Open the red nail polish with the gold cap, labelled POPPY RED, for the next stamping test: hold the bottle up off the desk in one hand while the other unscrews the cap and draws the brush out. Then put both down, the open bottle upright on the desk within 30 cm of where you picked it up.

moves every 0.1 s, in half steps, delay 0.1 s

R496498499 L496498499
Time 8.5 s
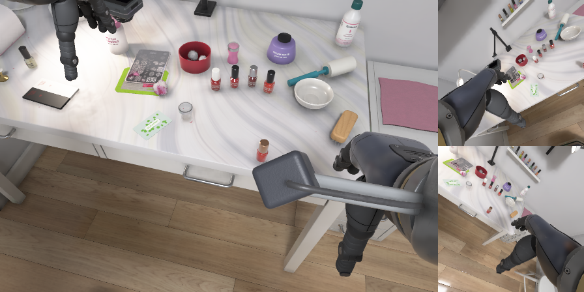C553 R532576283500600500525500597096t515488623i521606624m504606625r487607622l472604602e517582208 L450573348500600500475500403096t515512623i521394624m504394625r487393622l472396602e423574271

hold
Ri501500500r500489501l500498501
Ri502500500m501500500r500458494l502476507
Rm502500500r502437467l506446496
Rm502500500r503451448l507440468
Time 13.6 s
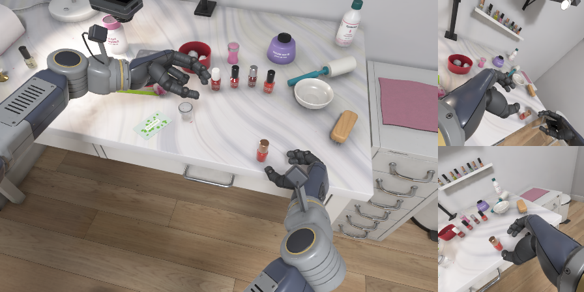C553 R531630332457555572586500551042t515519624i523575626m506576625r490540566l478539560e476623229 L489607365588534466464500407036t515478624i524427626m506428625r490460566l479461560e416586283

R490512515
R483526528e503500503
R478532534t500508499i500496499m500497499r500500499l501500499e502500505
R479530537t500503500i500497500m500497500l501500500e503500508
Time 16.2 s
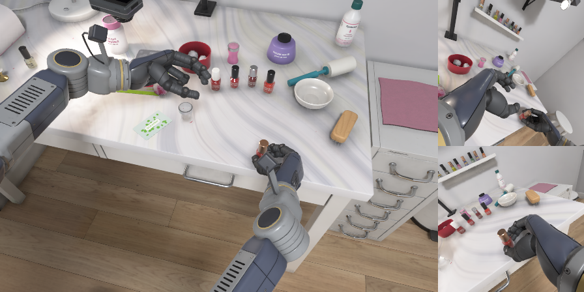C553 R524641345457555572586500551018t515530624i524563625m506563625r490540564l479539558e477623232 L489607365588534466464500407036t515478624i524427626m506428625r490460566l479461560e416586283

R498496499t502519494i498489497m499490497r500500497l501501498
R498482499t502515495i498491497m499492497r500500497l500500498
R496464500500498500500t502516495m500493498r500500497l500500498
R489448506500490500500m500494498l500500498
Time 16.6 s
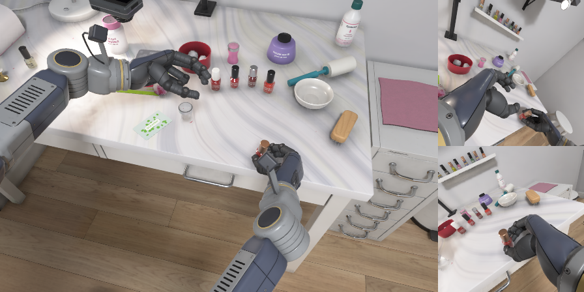C553 R524640345457555572586500551017t515531624i524563625m506562624r491540560l479540554e477623232 L489607365588534466464500407036t515478624i524427626m506428625r490460566l479461560e416586283

R482442512501480498500r499501498l500501498
R476450518501472498500
R469464524500466500500t502517495i499490497m500493497l500501499
R468474526500464500500t502516495m500494497r500501499l500501499
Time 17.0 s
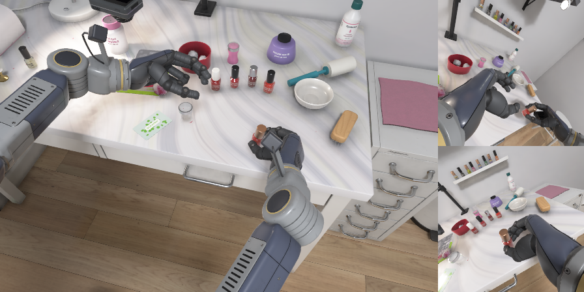C553 R521630347450555567580500560017t515531624i524563625m506562625r490540558l479540552e485620234 L489607365588534466464500407036t515478624i524427626m506428625r490460566l479461560e416586283

R469478524500464500500e557466525
R467480523500464500500r500502499l500501499e553464530
R467482523500464500500m500494498
R466482525502464501500
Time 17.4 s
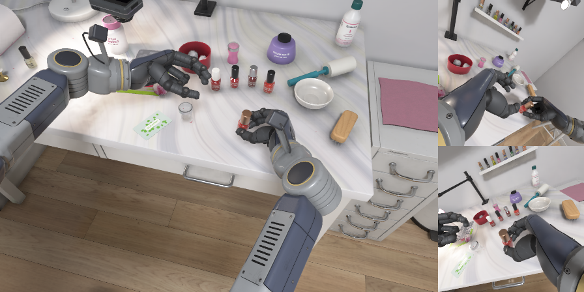C553 R513624353432555548557500582017t515531624i524563625m506562624r490542556l478541551e497613239 L489607365588534466464500407036t515478624i524427626m506428625r490460566l479461560e416586283

R466482525502464501500
R470484520500468500500
R476486516500476500500
R486490509500488500500
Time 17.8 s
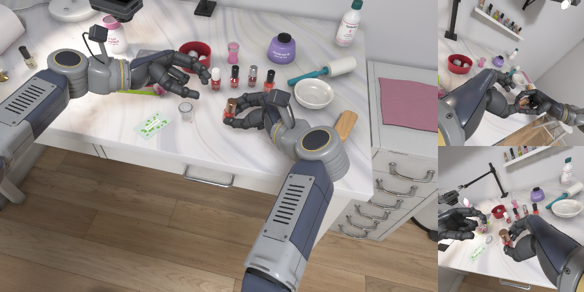C553 R506621358421555528533500594017t515531624i524563625m506562625r490542556l478542551e505606249 L489607365588534466464500407036t515478624i524427626m506428625r490460566l479461560e416586283

hold
R499498497
hold
hold
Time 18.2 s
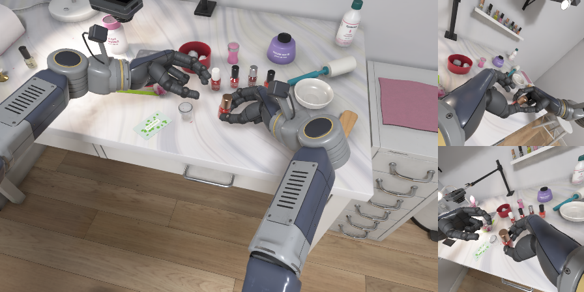C553 R504620359419554523528500596017t515531624i524563625m506562625r490542556l478542551e506604252 L489607365588534466464500407036t515478624i524427626m506428625r490460566l479461560e416586283

hold
hold
R497500497
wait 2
R498496499501500498500 L499498497t500499500i500501500m500501500
